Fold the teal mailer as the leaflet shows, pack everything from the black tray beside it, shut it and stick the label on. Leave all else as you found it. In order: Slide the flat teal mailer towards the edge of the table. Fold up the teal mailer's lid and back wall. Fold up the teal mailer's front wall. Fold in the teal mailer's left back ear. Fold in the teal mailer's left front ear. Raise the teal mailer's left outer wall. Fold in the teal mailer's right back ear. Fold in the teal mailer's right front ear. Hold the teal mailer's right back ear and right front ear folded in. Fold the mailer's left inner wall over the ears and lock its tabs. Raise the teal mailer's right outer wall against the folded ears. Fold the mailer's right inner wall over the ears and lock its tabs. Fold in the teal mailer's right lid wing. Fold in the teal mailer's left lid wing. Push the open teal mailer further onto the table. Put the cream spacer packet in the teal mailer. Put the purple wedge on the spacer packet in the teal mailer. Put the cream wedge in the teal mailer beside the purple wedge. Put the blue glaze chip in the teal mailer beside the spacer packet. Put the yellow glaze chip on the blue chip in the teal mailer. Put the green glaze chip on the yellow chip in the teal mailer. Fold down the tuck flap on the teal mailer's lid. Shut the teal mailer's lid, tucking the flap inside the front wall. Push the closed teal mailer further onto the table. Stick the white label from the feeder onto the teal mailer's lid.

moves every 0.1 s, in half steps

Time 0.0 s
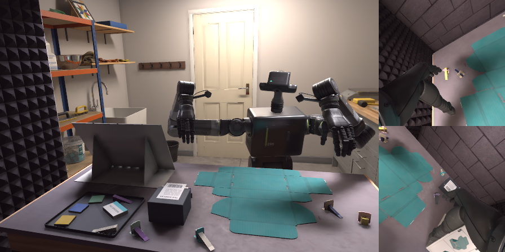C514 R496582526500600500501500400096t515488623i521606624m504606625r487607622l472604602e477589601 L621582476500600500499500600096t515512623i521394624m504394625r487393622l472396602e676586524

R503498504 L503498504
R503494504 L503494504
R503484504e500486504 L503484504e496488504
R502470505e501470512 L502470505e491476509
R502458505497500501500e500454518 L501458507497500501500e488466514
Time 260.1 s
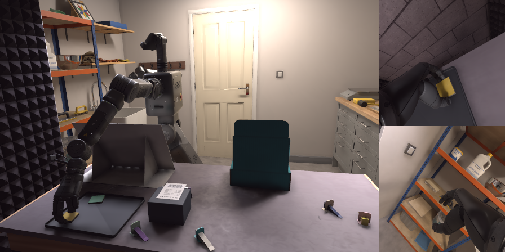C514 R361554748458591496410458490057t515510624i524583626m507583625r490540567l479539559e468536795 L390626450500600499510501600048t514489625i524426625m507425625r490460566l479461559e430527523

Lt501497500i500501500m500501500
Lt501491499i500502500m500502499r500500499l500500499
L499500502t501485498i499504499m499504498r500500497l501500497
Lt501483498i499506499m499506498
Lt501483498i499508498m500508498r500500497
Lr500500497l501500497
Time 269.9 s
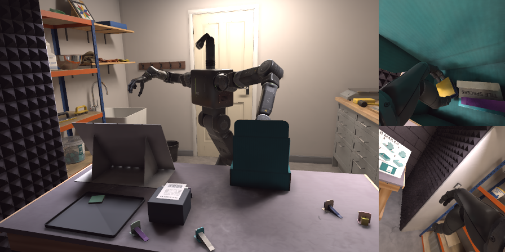C514 R401554713470591470436458435057t515510624i524583626m507583625r490540567l479539559e454536817 L578623508500600499475501597045t514487624i523427625m506427625r490457556l478458550e596520583

L497506501
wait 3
Lt500492499i500504499m500504499
Lt501500500i500500501m500501500
Lt500501500i500499500m500499500
Lt500501500i500498500m500498500
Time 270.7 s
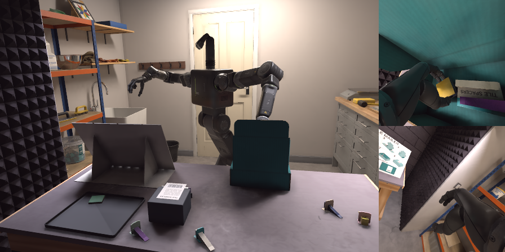C514 R401554713470591470436458435057t515510624i524583626m507583625r490540567l479539559e454536817 L578624508501600499475501597049t514489624i524426625m506425625r490457556l478458550e596521583

Lt500501500i500498500m500497500
Lt500502500i500497500m500497500
Lt500506500i500491500m500491500r500501504l500501503
Lt501504500i500491500r500501503
Lt501501500m500493500r500502507l501502506
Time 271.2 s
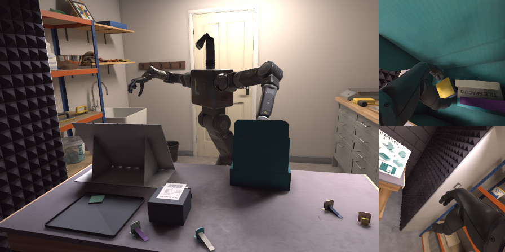C514 R401554713470591470436458435057t515510624i524583626m507583625r490540567l479539559e454536817 L578624508501600499475501597061t514493624i524418625m507417625r490458558l478459553e596521583

Li500497500r500501504l500501503
Lm500499500
Lt500499500r500500502l501501503
L499488502r500500502
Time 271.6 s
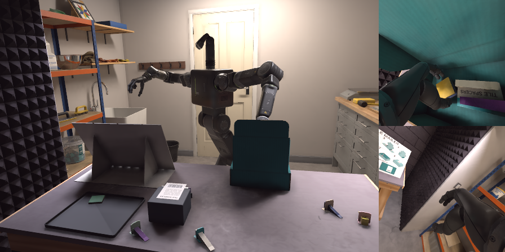C514 R401554713470591470436458435057t515510624i524583626m507583625r490540567l479539559e454536817 L578624508501600499475501597062t515492624i524415625m507415625r490459563l479461557e596521583

L499472502r500500502
L497450501r500500502l500500502
L497430501
L497416501
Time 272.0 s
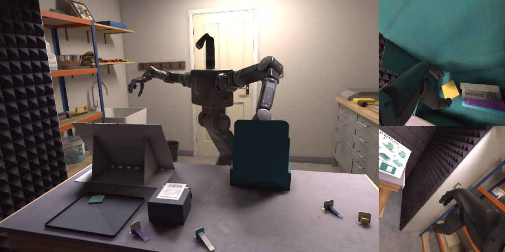C514 R401554713470591470436458435057t515510624i524583626m507583625r490540567l479539559e454536817 L578614508501600499475501597062t515492624i524415625m507415625r490459565l479461560e597515585

L497410501
L497426501e493446519
L497460501
L497488501
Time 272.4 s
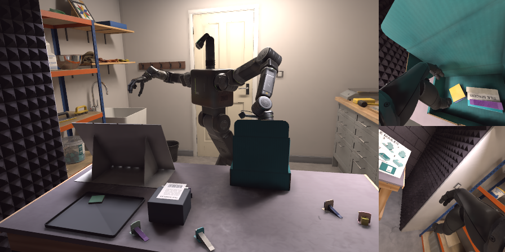C514 R400554713470591470436458436057t515510624i524583626m507583625r490540567l479539559e454536817 L578602508501600499475501597062t515492624i524415625m507415625r490459566l479461560e596505589

hold
hold
L502454514t500502500i500497500m500497500
L506410528500498500500t500504500i500496500m500496500
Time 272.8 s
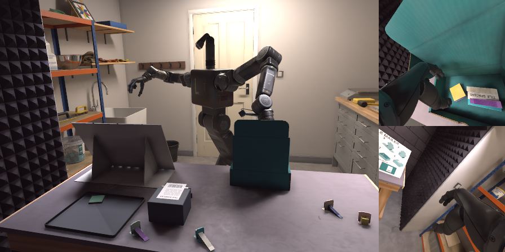C514 R401554713470591470436458435057t515510624i524583626m507583625r490540567l479539559e454536817 L578600509500600499475501597063t515492624i524414625m507414625r490459566l479461560e596503590

L514382530501490498500
L520388526505482494500
L529396517509472491500
L536408514512466490500
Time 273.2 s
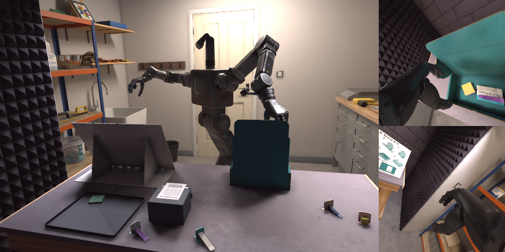C514 R400554714470591470436458436057t515510624i524583626m507583625r490540567l479539559e454536817 L582578514504600501464500593070t515496624i524411625m507411625r490459566l479461560e596489599

L542418510511464488500
L544424511509462487500e471468512
L543434513509462487500
L542440514507460486500
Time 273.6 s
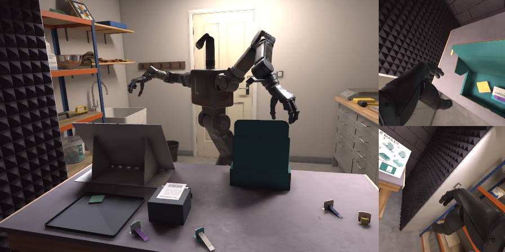C514 R401554713470591470436458435057t515510624i524583626m507583625r490540567l479539559e454536817 L592562517511599511439498579070t515496624i524411625m507411625r490459566l479461560e591483602

L542446514505460487500
L542454514505460487500
L542462514502462487500
L539468515502462487500
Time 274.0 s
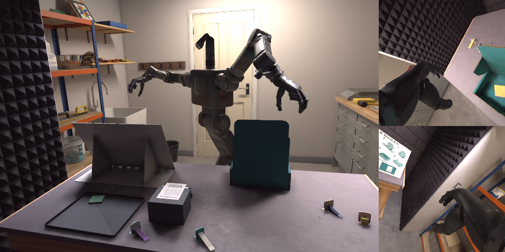C514 R401554713470591470436458435057t515510624i524583626m507583625r490540567l479539559e454536817 L601554520515598516421503561070t515496624i524411625m507411625r490459566l479461560e586481602

L538472517500460487500
L535480515499462488500
L521488511499476493500
hold
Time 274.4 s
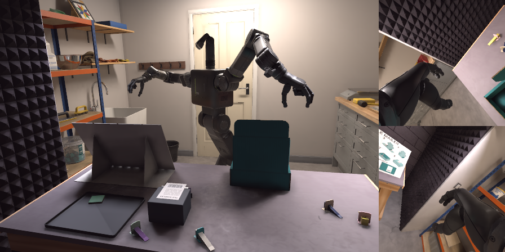C514 R400554713470591470436458435057t515510624i524583626m507583625r490540567l479539559e454536817 L607550523518597519410508543070t515496624i524411625m507411625r490459566l479461560e583481600

hold
hold
hold
B504501496
B512502489
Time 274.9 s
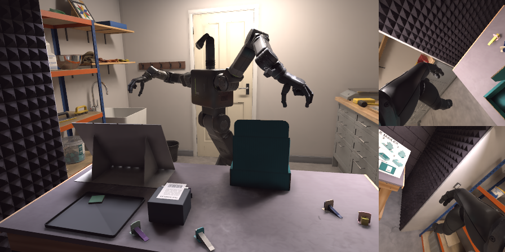C514 R400554714470591470436457436057t515510624i524583626m507583625r490540567l479539559e454536817 L606550522518597519410508543070t515496624i524411625m507411625r490459566l479461560e582481599

B522504481
B531505474
B539506467
B547507460
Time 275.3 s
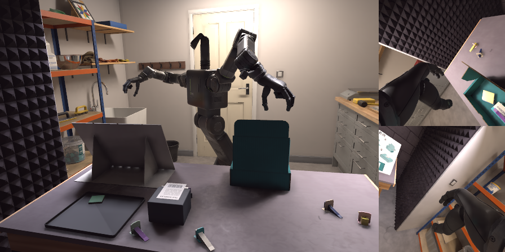C514 R390554715468591473431458442057t515510624i524583626m507583625r490540567l479539559e452537814 L578551507519597518414508551070t515496624i524411625m507411625r490459566l479461560e564481587

B553508455
B558508451
B562508446
B565508443
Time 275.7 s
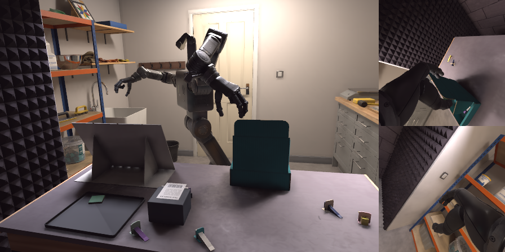C514 R373554721464591478423458453057t515510624i524583626m507583625r490540567l479539559e450536810 L527551486522597514423508563070t515496624i524411625m507411625r490459566l479461560e527481569

B566509443
B568509442
B567509442
B565508444
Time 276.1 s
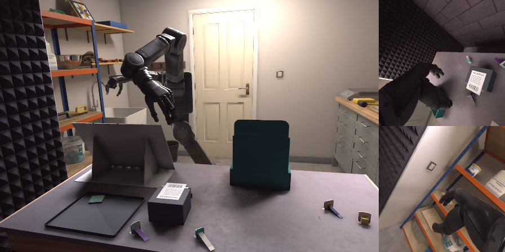C514 R355554731461591485416458467057t515510624i524583626m507583625r490540567l479539559e447536805 L466551473524596510435508576070t515496624i524411625m507411625r490459566l479461560e481481555

B563508446
B558508450
B552508455
B546507460
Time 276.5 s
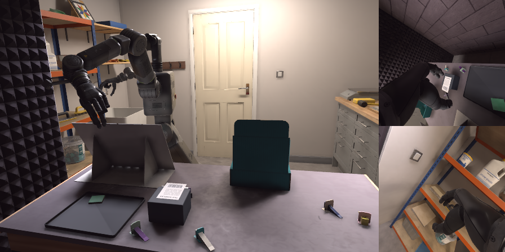C514 R340555742459591491412458480057t515510624i524583626m507583625r490540567l479539559e443536801 L413551470526596507447508584070t515496624i524411625m507411625r490459566l479461560e438480549

B538506467
B531505474
B522503481
B513502488
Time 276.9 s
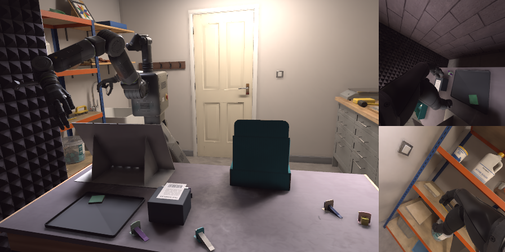C514 R334554748459591494410458486057t515510624i524583626m507583625r490540567l479539559e440536800 L386551472526596505453508588070t515496624i524411625m507411625r490459566l479461560e415480548

hold
hold
hold
hold
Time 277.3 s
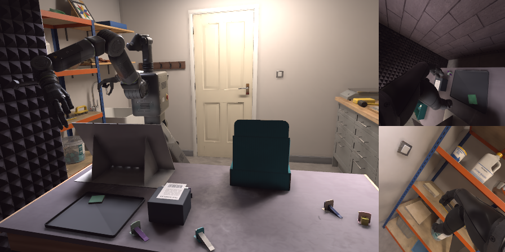C514 R336554748458591494410458486057t515510624i524583626m507583625r490540567l479539559e440536799 L387550472526597505453508588070t515496624i524411625m507411625r490459566l479461560e413481548

hold
hold
hold
hold
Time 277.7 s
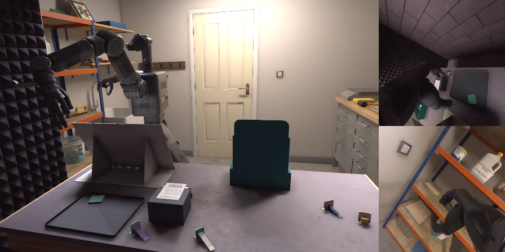C514 R335554748458591494410458486057t515510624i524583626m507583625r490540567l479539559e440536799 L386551472526597505453508588070t515496624i524411625m507411625r490459566l479461560e413481548

hold
L507522504496484503500
L514546507496470504500
L518564509495462506500
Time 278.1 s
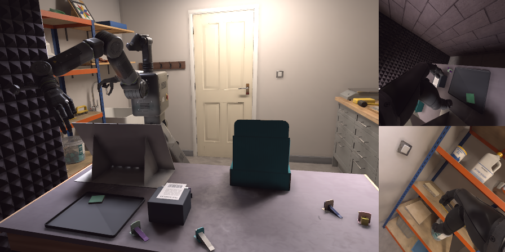C514 R335554749458591494410458487057t515510624i524583626m507583625r490540567l479539559e440536799 L388555473524597506445509583070t515496624i524411625m507411625r490459566l479461560e412482547

L519566507493460505500
L522570509493460505500
L524572510492460507500
L523572512492460507500e483530480
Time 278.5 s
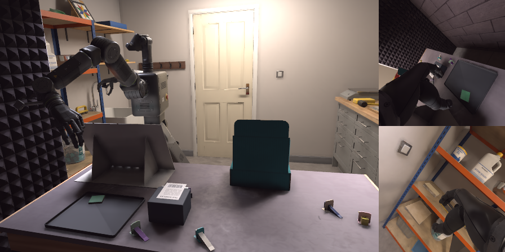C514 R335554748458591494410458486057t515510624i524583626m507583625r490540567l479539559e440536799 L392571474517598506422509562070t515496624i524411625m507411625r490459566l479461560e409488543

L521570511493460505500
L521570511493460505500
L521572511494460508500
L524572510494462508500
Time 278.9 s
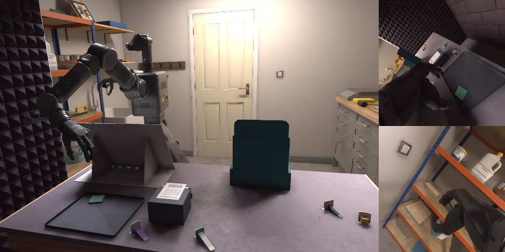C514 R335554748458591494410458486057t515510624i524583626m507583625r490540567l479539559e440536799 L397585476510599506408507539070t515496624i524411625m507411625r490459566l479461560e406495538

L522570509493462505500
L521568511493462505500
L521570513493460505500
L521568511492460507500
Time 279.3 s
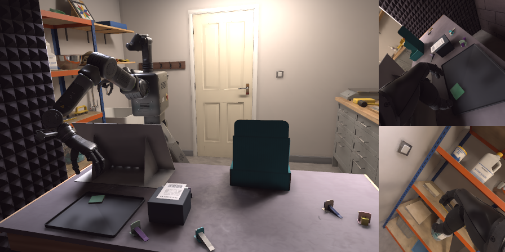C514 R335554748458591494410458486057t515510624i524583626m507583625r490540567l479539559e440536799 L401599478505600503401505512070t515496624i524411625m507411625r490459566l479461560e407504534

L521564511493462505500
L516552508495470506500
L510540507496478503500
L503528504
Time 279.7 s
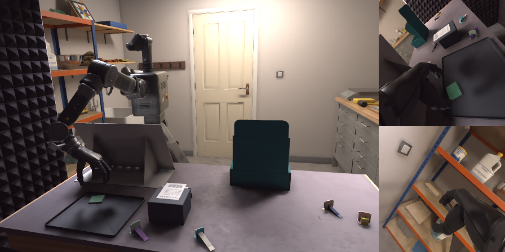C514 R335554748458591494410458486057t515510624i524583626m507583625r490540567l479539559e440536799 L404609479502600500400502494070t515496624i524411625m507411625r490459566l479461560e407512530

L501518503500496500500
L497508501
hold
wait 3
L498498504
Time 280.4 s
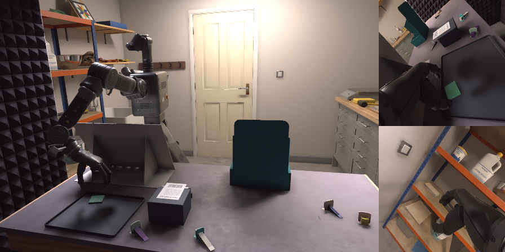C514 R335554748458591494410458486057t515510624i524583626m507583625r490540567l479539559e440536799 L404612479502600500400502492070t515496624i524411625m507411625r490459566l479461560e407514530

L500496504
hold
hold
hold
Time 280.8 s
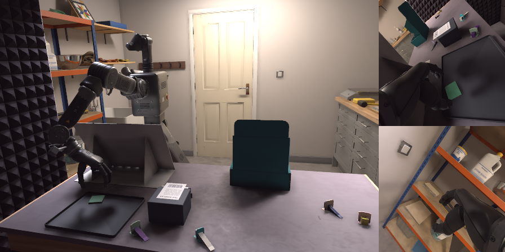C514 R335554748458591494410458486057t515510624i524583626m507583625r490540567l479539559e440536799 L404612479502600500400502492070t515496624i524411625m507411625r490459566l479461560e408514530

L499526502
L501552503
L501562503
L500548500
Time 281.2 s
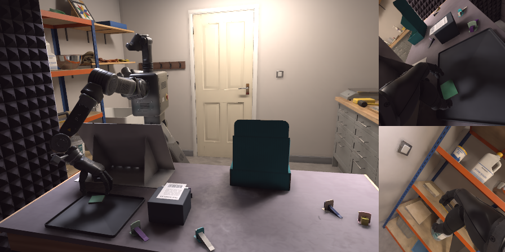C514 R335554748458591494410458486057t515510624i524583626m507583625r490540567l479539559e440536799 L405621479502600501400502492070t515496624i524411625m507411625r490459566l479461560e408520528

L499536502
L499530502
L499518502
hold
